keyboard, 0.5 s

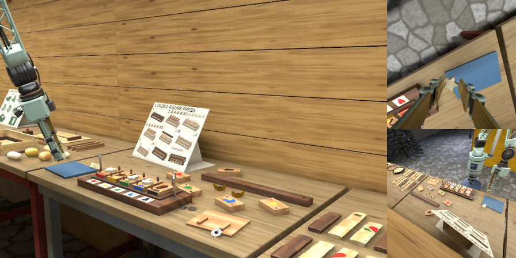R -553 349 1489, 25 94 23, -23 -17 96, 41. Base. Camera 1306, 0 17 98, 100 1 0

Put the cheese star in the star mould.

> d90 r27 s37 k6 q6 j4 x2
